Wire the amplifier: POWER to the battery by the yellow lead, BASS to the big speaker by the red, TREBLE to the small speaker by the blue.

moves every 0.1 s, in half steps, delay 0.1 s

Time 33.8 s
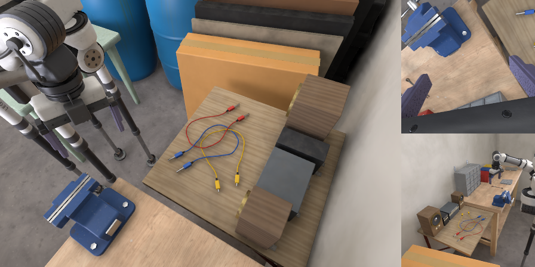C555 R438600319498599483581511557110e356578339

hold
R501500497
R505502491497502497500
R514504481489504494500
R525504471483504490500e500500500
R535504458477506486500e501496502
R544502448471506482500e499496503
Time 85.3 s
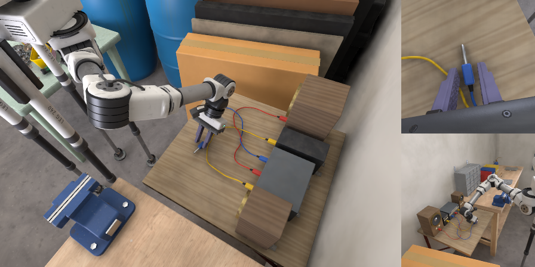C555 R491680363465585461426500567027e445591336

hold
hold
R500498500500500500473
hold
hold
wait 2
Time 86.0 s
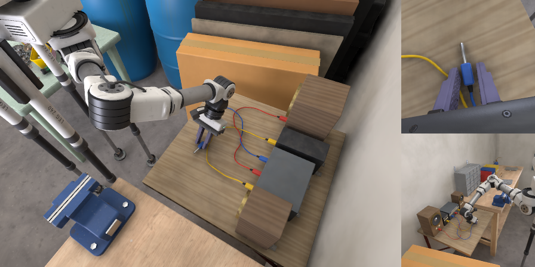C555 R491681363465585461426500567024e446593336

hold
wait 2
R503478490500496500500
R504454479500490500500
R507442465500468500500
R511442452500446500500
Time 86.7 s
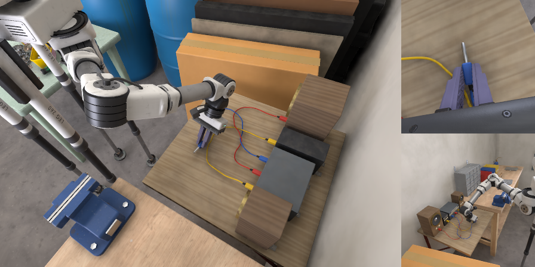C555 R492676361466585460424500564013e444589336

R515454440500436500500
R515472429500434500500e431486474
R515488425500434500500e421508465
R514498423500432500500e416512467
R515500425500432500500e407524467
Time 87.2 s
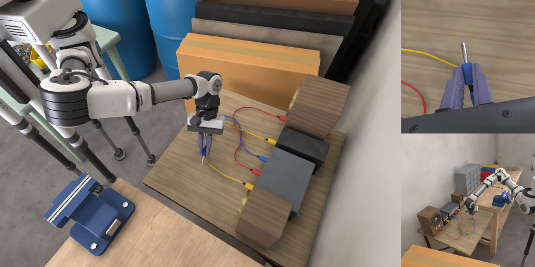C555 R495666344493585448401500512013e427582331

R515502425499432498500e403522472
R515502425499432498500e404508482
R515502429500432500500
R520506432502434499500
R525514434501434497500
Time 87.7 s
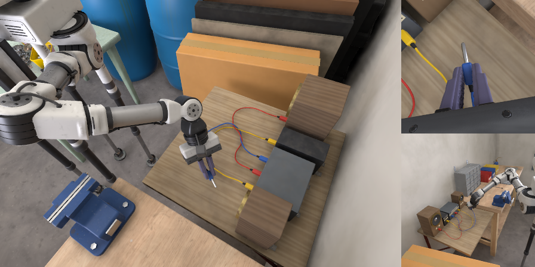C555 R500666324526585454413499450013e403585325

R530522440501440497500
R534526450499450498500
R528524463500470500500
R520518475500488500500
R510510487
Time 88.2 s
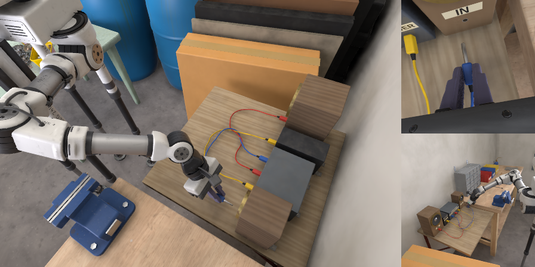C555 R507671309545585472447500415013e395591323

R503504497
hold
hold
R509498485
R517498474
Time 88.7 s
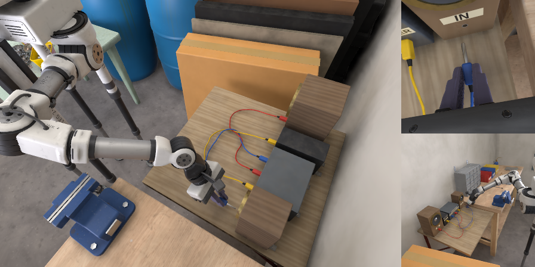C555 R509673307545585472448500415013e396592323

R518500475
R517500484
R517500489
R517500489
R519500488
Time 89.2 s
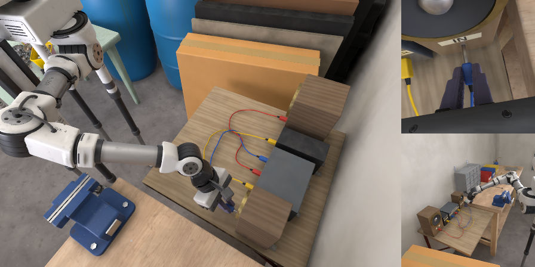C555 R514673301545585472448500415013e401593323

R521500487
R522502485
R522502485
R526502483
R526502483
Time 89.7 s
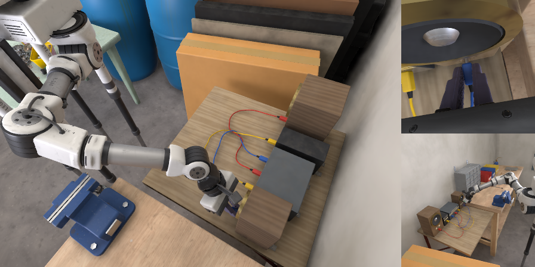C555 R518672299544585473448500415013e405595323

R519502488
hold
hold
R505502496
R498502501
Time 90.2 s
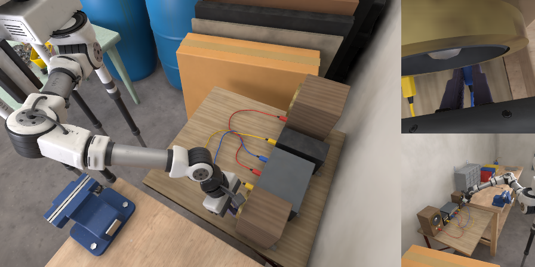C555 R519673298544586473448500415013e407595323

R496500501
R496500501
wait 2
R496500501500500500517
hold
R496500501
hold
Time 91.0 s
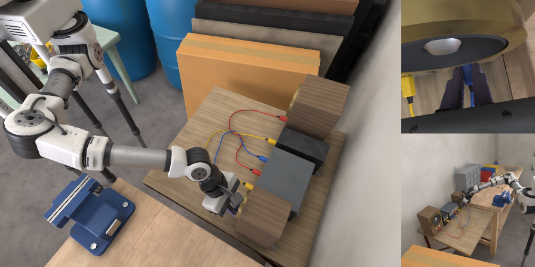C555 R519673298546584472448500415013e406595323

hold
hold
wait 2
R490480506
R477460513
R462444524
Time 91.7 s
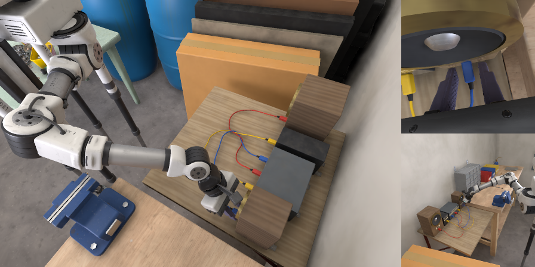C555 R518671299545585472448500415030e404594323

R452440530
R441442537
R437448541e432476512
R441454537e430500509
R452462530e444496510
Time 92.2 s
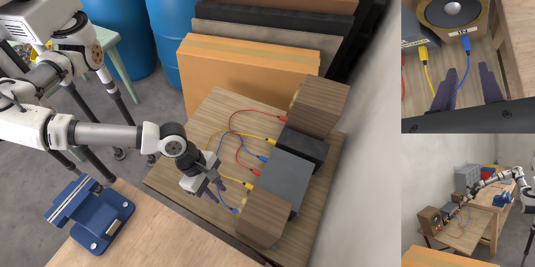C555 R506657306545584472448500415030e389583326

R466474522e463490511
R476482516e472502505
R488490507e483510500
R496498501
hold
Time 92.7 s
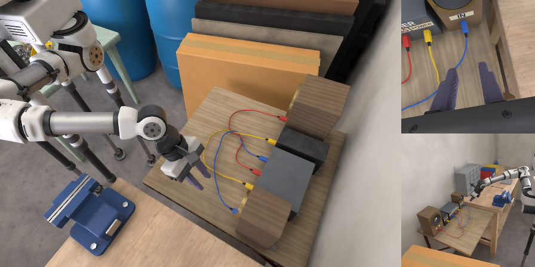C555 R495649313545584472448500415030e379583328

hold
hold
hold
hold
hold
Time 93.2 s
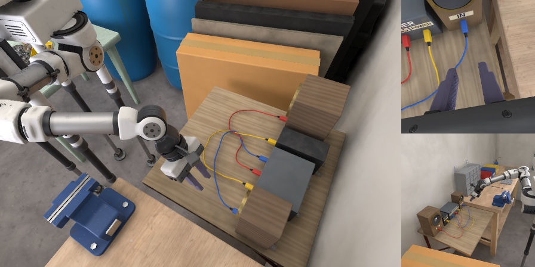C555 R495649313545585472448500415030e379583328

hold
hold
hold
hold
hold
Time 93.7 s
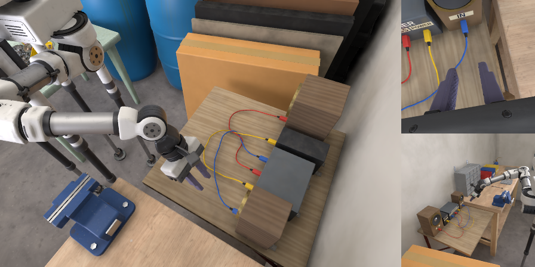C555 R495649313545585472448500415030e379583328

done
